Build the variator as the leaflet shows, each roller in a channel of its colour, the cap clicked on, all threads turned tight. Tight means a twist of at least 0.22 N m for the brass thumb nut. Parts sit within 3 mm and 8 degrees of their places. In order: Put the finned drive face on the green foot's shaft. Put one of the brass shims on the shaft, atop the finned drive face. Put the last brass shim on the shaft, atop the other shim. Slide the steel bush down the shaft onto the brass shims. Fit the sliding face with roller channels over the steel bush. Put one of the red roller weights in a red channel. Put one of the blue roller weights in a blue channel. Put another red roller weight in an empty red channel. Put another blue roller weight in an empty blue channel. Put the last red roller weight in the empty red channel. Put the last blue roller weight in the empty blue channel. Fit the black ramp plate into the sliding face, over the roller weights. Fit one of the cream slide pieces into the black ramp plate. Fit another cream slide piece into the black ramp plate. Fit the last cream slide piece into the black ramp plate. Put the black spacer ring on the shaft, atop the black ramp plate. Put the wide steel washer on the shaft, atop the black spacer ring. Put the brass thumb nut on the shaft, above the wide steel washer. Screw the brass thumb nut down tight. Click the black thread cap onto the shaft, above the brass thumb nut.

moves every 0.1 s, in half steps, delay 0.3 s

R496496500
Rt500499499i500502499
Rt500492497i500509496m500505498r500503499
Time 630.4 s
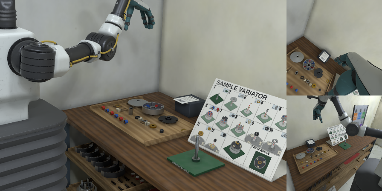C519 R497571696500600500578500563096t515488623i521606624m504606625r487607622l472604602e463578625

Rt499485492i500517490m500514492r500509495l499505497
Rt501480487i500522485m500516489r500515490l499511492
Rt501484487i500517487m500515488r500516488l498517485
Rt500491492i500509491m500509492l499513488
Ri500504495m500508494r500508493
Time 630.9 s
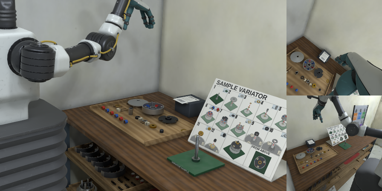C519 R496571696500600500578500563096t515480620i521612622m504612623r487610620l472606602e463578625

Rt500498498r500506495l499504495
Rt500500499i500499501m500501500r500502499l500501498
R516494499506512494500t500508507i500487510m500487510r500489509l502491509
R546488501517530487500t500512509l502494506
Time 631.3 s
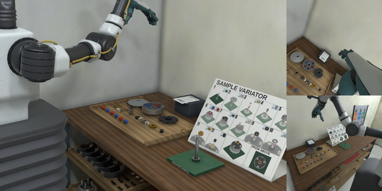C519 R497571696500600500578500563096t515465608i521629608m504628610r487627608l470622588e463578625

R593478494532554474500t500511508m500489508r500489508l501495505
R635468485545574461500t500507505m500498502l500498502
R657452466556582448500t500502502i500497502m500499500
R660434448562582438500t500496497m500499501
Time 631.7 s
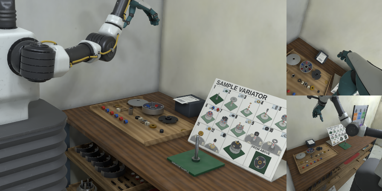C519 R501570697504600505583494556096t515471613i521620616m504620617r487621613l472615594e463579625

R643414427563574428500t500498498i500499501m500498501
R624398410562564418500t500502501
R595384400556552408500t500504502
R563376398549538399500t500509504i500495502m500497501
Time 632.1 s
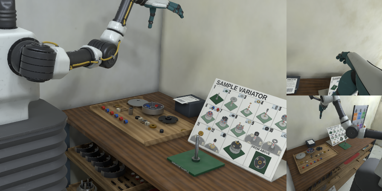C519 R531561692542587527590456500096t515476617i521615619m504617619r487616616l472613596e465585624

R526378416535518394500t500499499i500499500m501500500
R489392447513496397500t500499500i500501500m500501500
R459418487492478403500
R436462532469462418500t502500500
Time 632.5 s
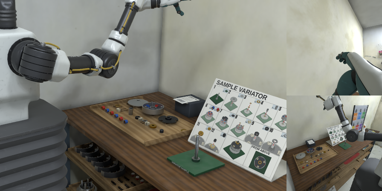C519 R554538674589535528545426449096t515480618i521614619m504615620r487616616l472613596e465594622

R421500567450454431500t500500499
R430520563453462449500t499500500
R447518539470474468500t499500500
R461516519481484481500t501500500e486524499
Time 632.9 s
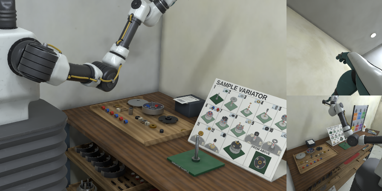C519 R549520670588476540499413451096t516479618i521615619m504616620r487616616l472613596e465606617

R465514514485486485500t500500499
R465518516485488487500t500499500
R467516514485488487500t499500500
R469516514485488487500t501500501
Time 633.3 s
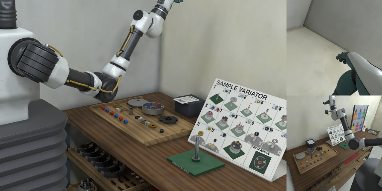C519 R538523680571467562482406471096t515479618i521615619m504616620r487616616l472613596e465614614

R469516516485488487500t500501500
R469516516485488487500
R469516516485488487500t499500500
R459532519479484485500
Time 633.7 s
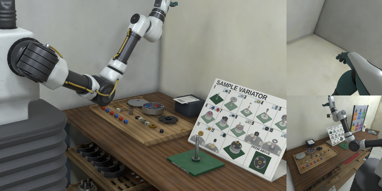C519 R531528684562469572475405480096t516479618i521615619m504616620r487616616l472613596e463618612

R430580525456472473500
R410632526432460467500
R431676511415464482500
R469696490406478504500
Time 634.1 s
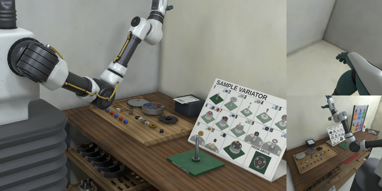C519 R526533687553471580468406488096t515479618i521615619m504616620r487616616l472613596e463620611

R509702462402498528500
R532694436405514544500
R542680407412534556500
R540666382418548563500
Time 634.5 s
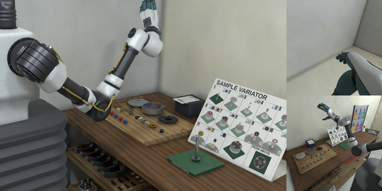C519 R513565690533512594456414527096t515479618i521615619m504616620r487616616l472613596e460630604

R529648362426562565500
R520630345434574566500
R505608336444584562500
R495586339452588557500
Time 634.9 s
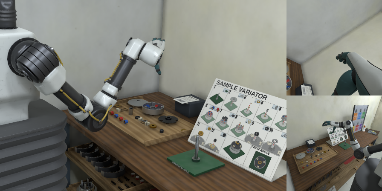C519 R520605672531573561493438578096t515479618i521615619m504616620r487616616l472613596e457637598

R485560365463578546500
R482534405474558530500
R487514451485532515500
R493502486
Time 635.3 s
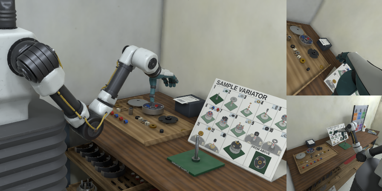C519 R523629639512598514557482580096t515479618i521615619m504616620r487616616l472613596e454643592

hold
hold
hold
hold
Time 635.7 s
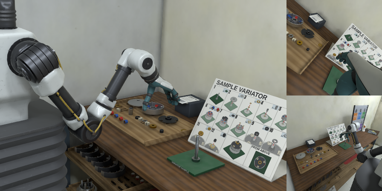C519 R520635625500600501578500563096t515479618i521615619m504616620r487616616l472613596e453644591

hold
R496494502
hold
R496494502
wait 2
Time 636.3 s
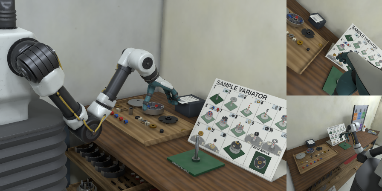C519 R520634625500600500577500563096t515479618i521615619m504616620r487616616l472613596e453644591

hold
R520510507500508500500
R545524515500516498500
R575542525502526498500
R590550530502530496500
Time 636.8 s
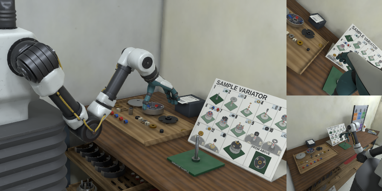C519 R520634626500600500578500563096t515479618i521615619m504616620r487616616l472613596e454644591

R586548528502530496500
R567536522502524496500
R535516514
R512504505
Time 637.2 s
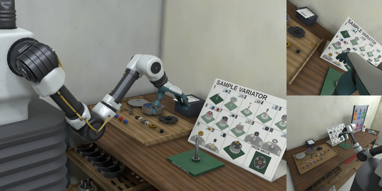C519 R533642630500600501586499551096t515479618i521615619m504616620r487616616l472613596e457643590

hold
R496496500500500498500
hold
hold
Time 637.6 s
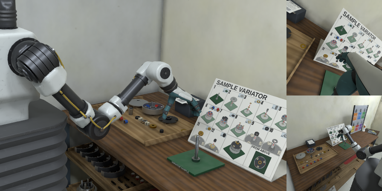C519 R542647633502600501591498542096t515479618i521615619m504616620r487616616l472613596e460641590

B501501503
B504503512
B508506526
B513510539
